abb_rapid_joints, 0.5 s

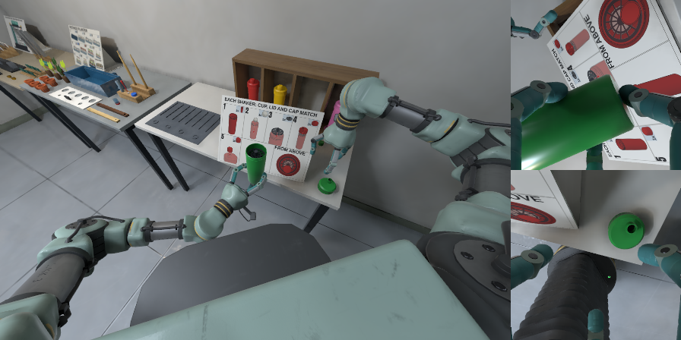R joints 67 68 -65 112 125 -117 -132, 424 -374 977, -1 5 -100, -84 -54 -2, 92, tips 0 -54 146, 47 27 147, -47 27 147. L joints 52 25 -103 113 -40 -53 119, 446 -114 944, 62 -79 -1, -1 0 -100, 58, tips 0 33 146, 33 -20 146, -33 -21 146. Torso joints 411. Base. Head -15 52. Camera 98 -22 1439, 59 -16 -79, -26 -97 0
T_ROB_R: MoveAbsJ [67.3,67.9,-64.7,111.8,125.2,-117.1,-131.8], vmax, fine, tool0;
T_ROB_R: g_MoveTo 91.8;
T_ROB_R: Set_thumb [0.0,-54.2,146.3];
T_ROB_R: Set_index [46.7,26.5,146.9];
T_ROB_R: Set_middle [-46.6,26.9,146.8];
T_ROB_L: MoveAbsJ [51.7,24.7,-103.2,112.8,-40.1,-53.3,118.9], vmax, fine, tool0;
T_ROB_L: g_MoveTo 58.3;
T_ROB_L: Set_thumb [0.0,33.2,145.8];
T_ROB_L: Set_index [33.2,-19.9,146.3];
T_ROB_L: Set_middle [-33.2,-21.3,146.1];
Set_torso [411.3];
Set_base [0.0,0.0,0.0];
Set_head [-15.0,52.1];

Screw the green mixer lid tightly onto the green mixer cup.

T_ROB_R: MoveAbsJ [53.0,70.9,-62.4,105.2,109.0,-103.2,-145.8], vmax, fine, tool0;
T_ROB_R: g_MoveTo 91.9;
T_ROB_R: Set_thumb [0.0,-54.0,147.1];
T_ROB_R: Set_index [47.1,26.6,146.9];
T_ROB_R: Set_middle [-47.2,26.9,146.6];
T_ROB_L: MoveAbsJ [51.7,24.8,-103.2,112.8,-40.3,-53.3,119.0], vmax, fine, tool0;
T_ROB_L: g_MoveTo 43.1;
T_ROB_L: Set_thumb [-1.0,22.2,142.5];
T_ROB_L: Set_index [-3.2,-9.0,131.2];
T_ROB_L: Set_middle [4.2,-10.4,129.2];
Set_base [0.1,0.1,0.0];
